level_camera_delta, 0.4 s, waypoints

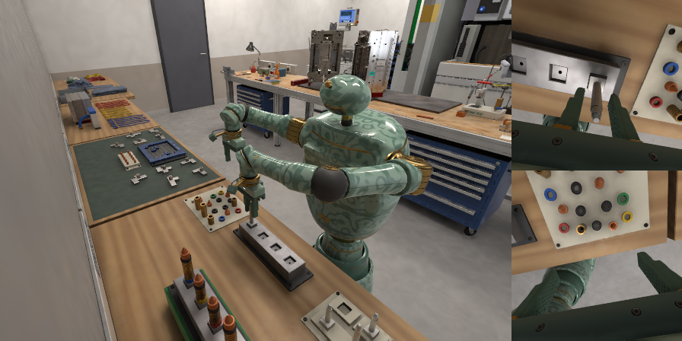R -99 516 1010, 0 100 0, -58 0 82, 110. L -30 591 779, 1 100 0, -58 1 82, 34. Base. Camera 700, -1 48 88, 100 2 0

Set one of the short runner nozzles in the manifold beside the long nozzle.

R500500500 L510442480500500500500 B500500500
